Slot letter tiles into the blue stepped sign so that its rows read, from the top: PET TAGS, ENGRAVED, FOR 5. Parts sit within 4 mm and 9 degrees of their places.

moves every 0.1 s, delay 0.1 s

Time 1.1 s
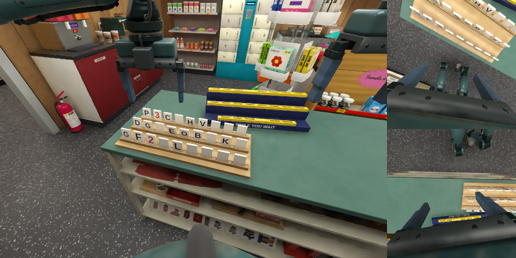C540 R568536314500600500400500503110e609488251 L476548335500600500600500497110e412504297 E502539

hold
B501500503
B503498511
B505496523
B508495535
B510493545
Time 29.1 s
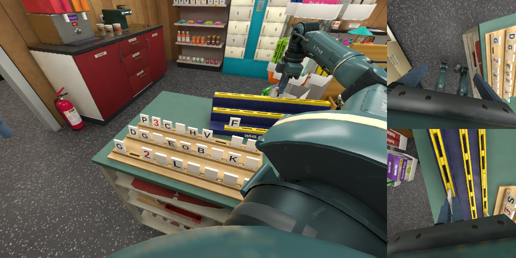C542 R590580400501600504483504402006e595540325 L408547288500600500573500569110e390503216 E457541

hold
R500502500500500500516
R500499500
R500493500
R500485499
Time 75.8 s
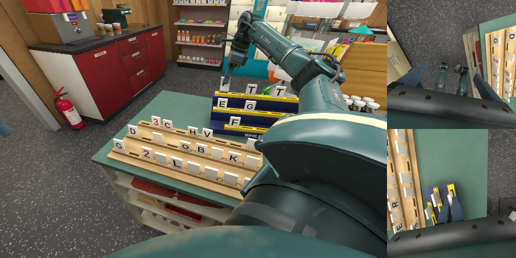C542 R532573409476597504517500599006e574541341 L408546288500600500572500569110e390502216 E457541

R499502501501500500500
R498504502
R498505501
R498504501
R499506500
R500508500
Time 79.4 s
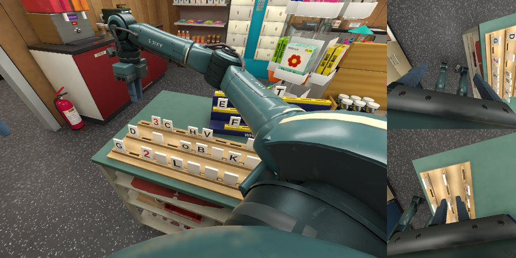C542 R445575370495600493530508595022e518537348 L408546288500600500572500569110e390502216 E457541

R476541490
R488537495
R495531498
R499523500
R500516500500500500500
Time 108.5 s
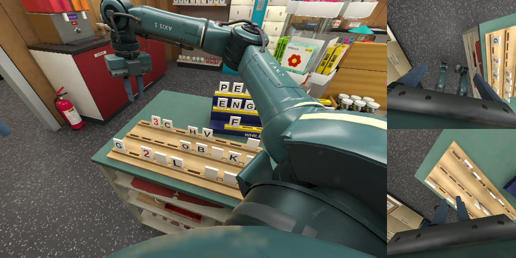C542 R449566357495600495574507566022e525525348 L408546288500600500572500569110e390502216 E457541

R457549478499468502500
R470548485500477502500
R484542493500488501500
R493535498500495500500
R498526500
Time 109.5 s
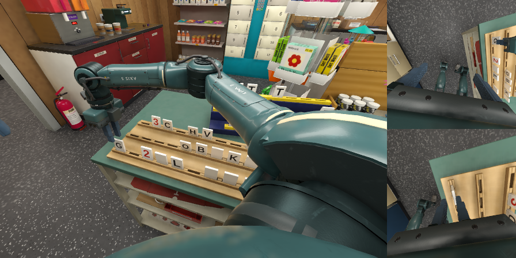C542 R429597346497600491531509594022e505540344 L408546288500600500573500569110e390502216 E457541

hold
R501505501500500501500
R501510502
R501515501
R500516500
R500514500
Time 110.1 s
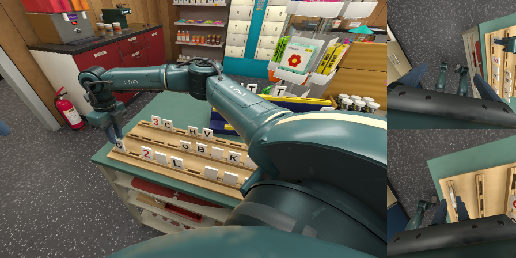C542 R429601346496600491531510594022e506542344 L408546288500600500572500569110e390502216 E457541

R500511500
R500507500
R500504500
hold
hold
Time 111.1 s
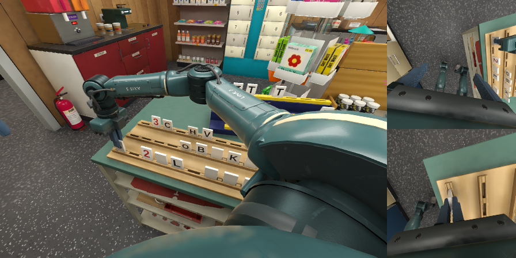C542 R429606346496600491531510594006e506545344 L408546288500600500572500569110e390502216 E457541

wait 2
R500497500
R500491500
R500479500
R500467500
R500460500
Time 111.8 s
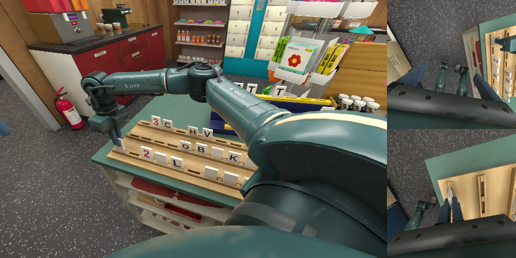C542 R429602346496600491531510594006e506543344 L408546288500600500572500569110e390502216 E457541

R500460500
R500470500
R500482499
R500493500
R500497500
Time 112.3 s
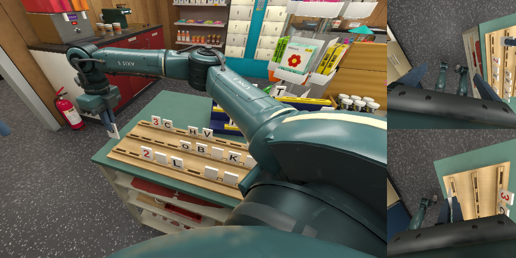C542 R429585346496600491531510595006e506535344 L408546288500600500572500569110e390502216 E457541

hold
hold
B499500500
B494497500
B483491500
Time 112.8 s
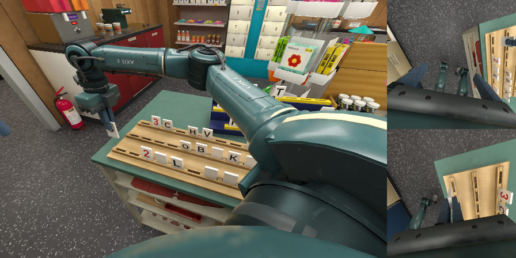C542 R429585346496600491531510595006e506535344 L408546288500600500573500569110e390502216 E457541

B471484500
B459479500
B451475500
B445472500
B443470500
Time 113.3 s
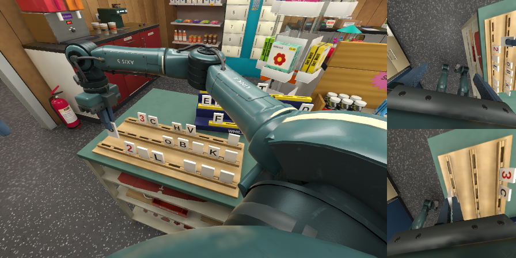C542 R429585346496600491531510595006e503535345 L408546288500600500572500569110e387502217 E457541

B443470500
B446472500
B452475500
B461480500
B472485500
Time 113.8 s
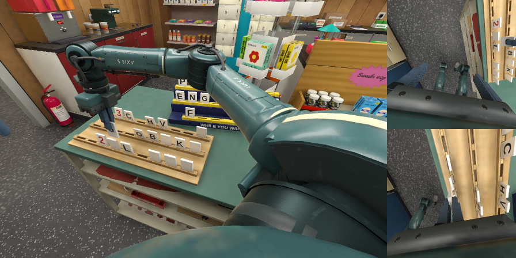C542 R429585346496600491531510595006e503535345 L408546288500600500572500569110e388502217 E457541

B485492500
hold
hold
hold
hold
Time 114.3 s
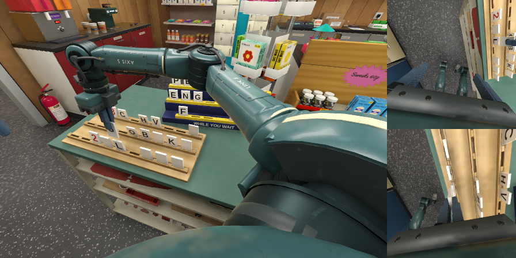C542 R429585346496600491531510595006e506535344 L408546288500600500572500569110e391502215 E457541

hold
hold
hold
R503494502
R509486504
R522474510501499500500
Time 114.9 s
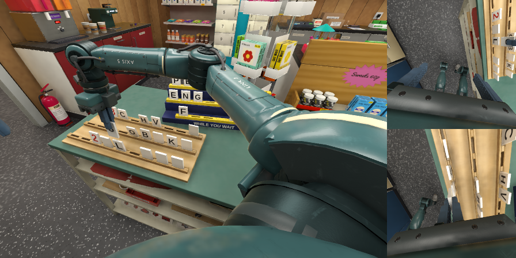C542 R430584347496600491531509595006e506534344 L408546288500600500572500569110e390502216 E457541

R537467517
R551470525501498499500
R560481529501498499500
R564491531502498499500
R566497532502498499500
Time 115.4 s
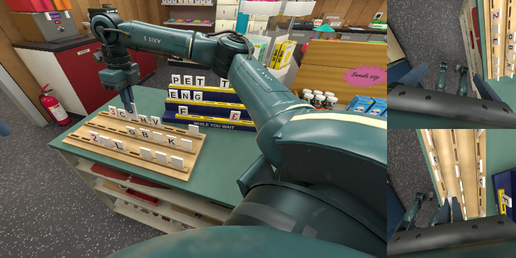C542 R449571356497600493529507595006e524529349 L408546288500600500572500569110e390502216 E457541

R565500532501498498500
R565500532501498498500
R564500531502498499500
R565500531502498499500
R565500531502498499500e543503488
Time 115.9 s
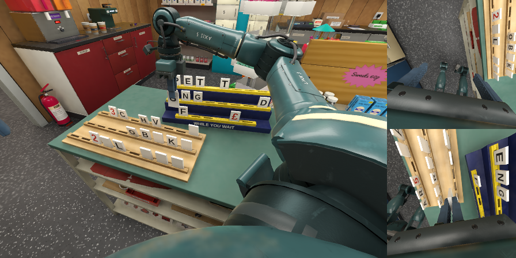C542 R483570373498600497526504597006e552532349 L408546288500600500572500569110e390502215 E457541

R564500531502498499500e540502486
R565500532502498499500
R565501532502498499500
R565501532502497499500
R564500531502497499500
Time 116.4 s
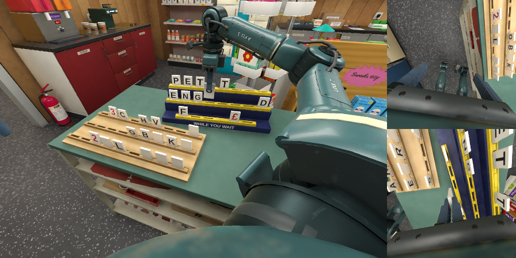C542 R517570390499600500522500598006e572535342 L408546288500600500573500569110e390502216 E457541

R564499531502498499500
R564500531502498499500
R561500530502498499500
R555500527502498499500
R542500521
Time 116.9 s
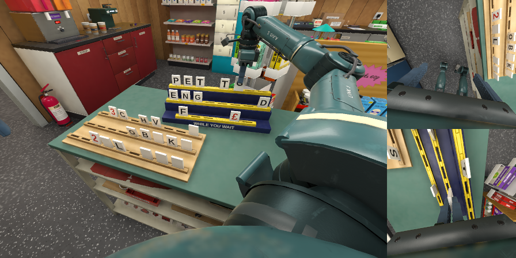C542 R550570406500600503518497598006e579536338 L408546288500600500572500569110e390502215 E457541

R529500515502499500500
R515499509
R506499505
R500502502
R499505501
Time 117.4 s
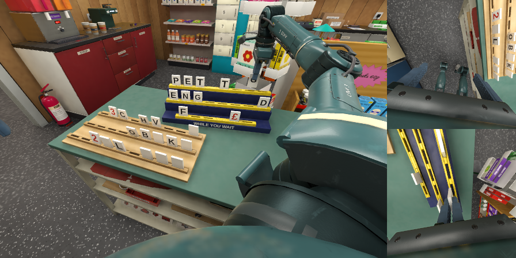C542 R564570413500600505517495598006e577535339 L408546288500600500572500569110e390502216 E457541

R500506500
R500506500
hold
hold
hold
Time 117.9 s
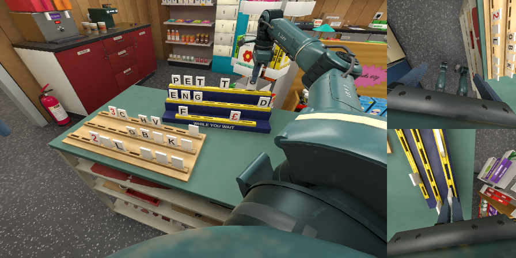C542 R564573413500600505516495599006e578536339 L408546288500600500572500569110e390502216 E457541

R499502502
R497504503501500500500
R496505503
R498504502
R500505501
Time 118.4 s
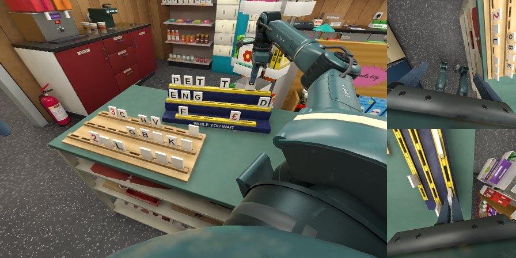C542 R563574414500600506516494598006e577536339 L408546288500600500573500569110e390502216 E457541

R502508500
R502510500499500500500
R501510500
R500508501498500500500
R500506501
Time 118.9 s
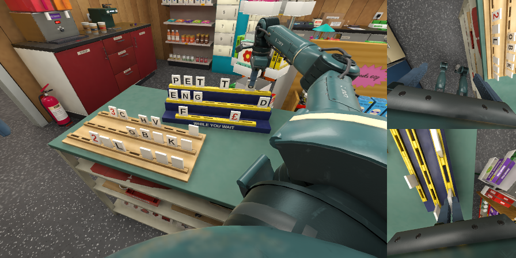C542 R564579414500600505516495599006e577537339 L408546288500600500573500569110e390502216 E457541

R499504501
hold
hold
R500502500500500500516
R501499500
R501494500
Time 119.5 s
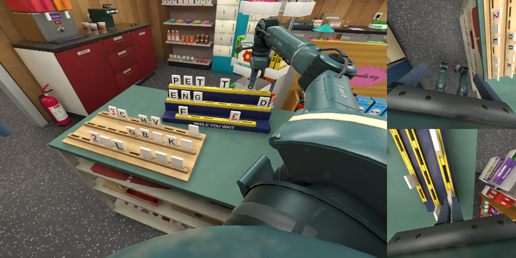C542 R564579415500600504517496599008e577537340 L408546288500600500573500569110e390502216 E457541

R500486499
R499479499500499500500
R497475497500497500500
R491481492500489500500
R483490485500480500500
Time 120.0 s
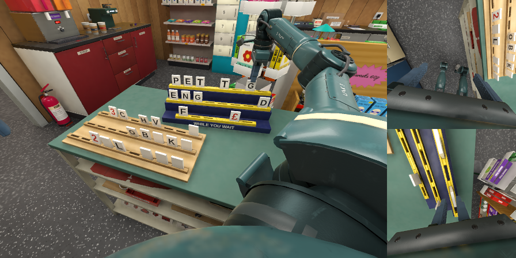C542 R563571414500600504515496599022e576535340 L408546288500600500572500569110e390502215 E457541

R474497476500469500500
R466500469499460500500
R462500465499454500500
R460500463499452500500
R459500462499451500500
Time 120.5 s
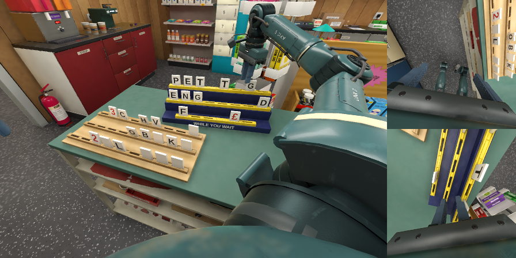C542 R549569401499600503459496591022e582537336 L408546288500600500572500569110e390502216 E457541

R459501462499452500500
R459501463499452499500
R459500463499451499500e496496503 Le500500499
R459500462499451499500e493495505
R460499463499452500500e491495506
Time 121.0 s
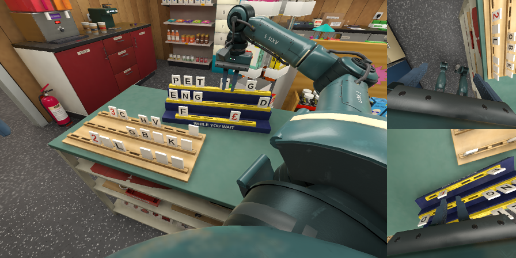C542 R528569381498600501404498527022e584538335 L408546288500600500572500569110e390502216 E457541

R460500463499452500500
R459501463499452499500
R459504464500452499500
R461510465500453500500
R464522467500456500500
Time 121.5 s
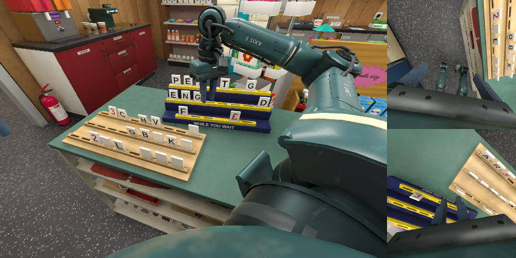C542 R508569362500600500417500444022e576535340 L408546288500600500572500569110e390502216 E457541

R468533471500461500500e482501509
R475540478500471500500
R483540486500481500500
R492538492499490500500
R497532497500496500500
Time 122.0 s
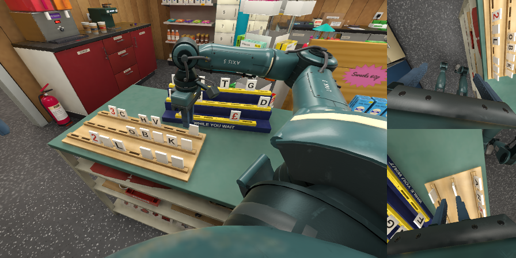C542 R493585349501600500464500407022e568536344 L408545288500600500572500569110e390502216 E457541

R500524500500499500500
R500516500
R500509500
R500504500
R500501501
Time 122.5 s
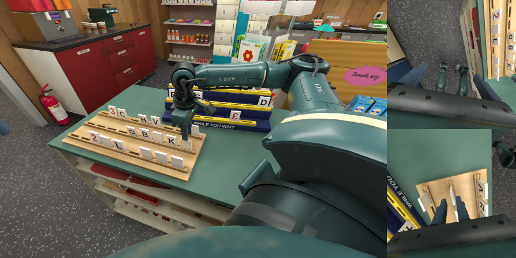C542 R492597348501600500468500405022e567540345 L408545288500600500573500569110e390502216 E457541

hold
R500500500
hold
hold
hold
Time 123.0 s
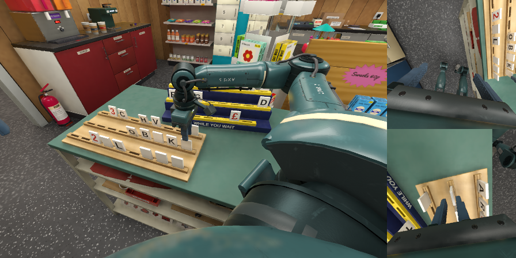C542 R492597348501600500468500405022e567540345 L408545288500600500572500569110e390502216 E457541

hold
hold
hold
hold
hold
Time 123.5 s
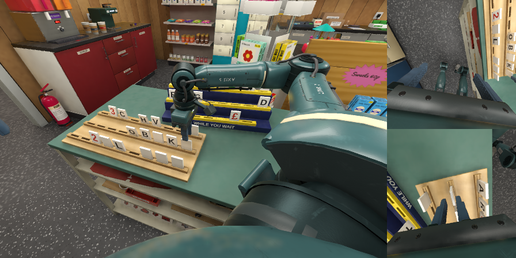C542 R492597348501600500468500405022e567540345 L408545288500600500572500569110e390502216 E457541

hold
hold
hold
hold
hold
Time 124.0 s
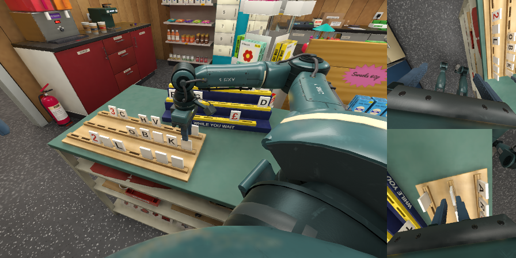C542 R492597348501600500468500405022e567540345 L408545288500600500572500569110e390502216 E457541

hold
hold
R498505499500499501500
R497511498501499502500
R498515498
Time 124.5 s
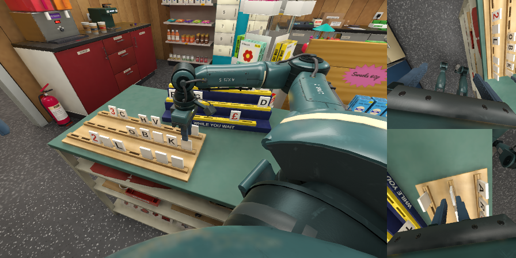C542 R492597348500600500468500405022e567540345 L408545288500600500572500569110e390502216 E457541

R499516499
R499514500
R500512501
R500507500
R500504500500500500478
